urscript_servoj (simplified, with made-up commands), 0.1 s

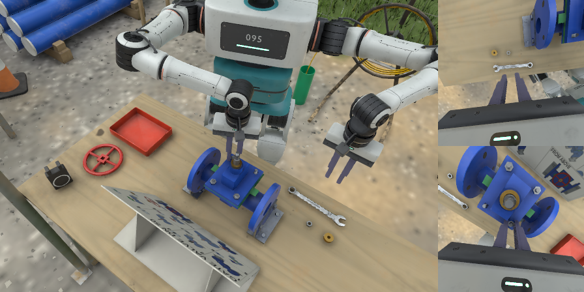R joints 100 12 -99 100 -81 81 80, 392 8 167, 0 0 -100, 10 -99 0, 16. L joints 114 63 -109 111 -79 88 -156, 419 307 213, 0 0 -100, -37 -93 0, 23. Torso joints 354. Base. Camera 991 87 962, -61 -13 -78, -24 97 3
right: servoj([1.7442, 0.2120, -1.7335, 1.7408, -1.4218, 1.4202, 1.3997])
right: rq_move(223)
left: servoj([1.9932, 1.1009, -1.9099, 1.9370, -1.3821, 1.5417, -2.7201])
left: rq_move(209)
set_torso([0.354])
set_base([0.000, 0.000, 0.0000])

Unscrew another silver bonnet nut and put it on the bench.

right: servoj([1.7359, 0.2135, -1.7212, 1.7409, -1.4288, 1.4325, 0.8819])
right: rq_move(255)
left: servoj([1.9950, 1.1004, -1.9088, 1.9363, -1.3802, 1.5442, -2.7202])
set_torso([0.352])
set_base([0.000, 0.000, -0.0001])
